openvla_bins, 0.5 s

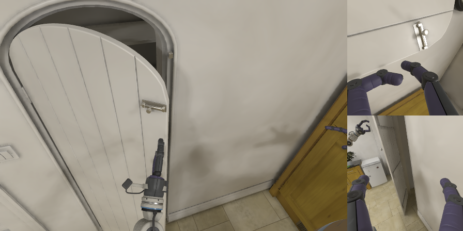R 743 98 987, -99 -2 12, 11 -52 85, 126, tips 0 -74 146, 0 74 147. L -39 83 637, 11 -93 35, 19 -33 -92, 0, tips 0 0 147, 0 -11 108. Camera 2100, 4 -72 -70

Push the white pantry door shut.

128 128 128 128 128 128 255 128 128 128 128 128 128 105 107 118 137 148 100 0 128 128 128 128 128 128
